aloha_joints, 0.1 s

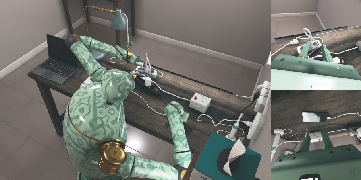R joints 83 16 -60 116 95 -111 70, 491 44 977, 37 45 -81, -78 62 -1, 40. L joints 63 142 -73 137 46 -22 -99, 344 571 1003, 74 34 -58, 40 -91 -1, 40. Torso joints 225. Base. Camera 145 -786 2029, 8 71 -70, 99 -13 -2
[1.092, 2.470, -1.268, 2.395, 0.795, -0.381, -1.728, 0.36, 1.452, 0.281, -1.055, 2.020, 1.651, -1.937, 1.226, 0.36, 0.225, 0.000, 0.000, 0.000]

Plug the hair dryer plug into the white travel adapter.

done
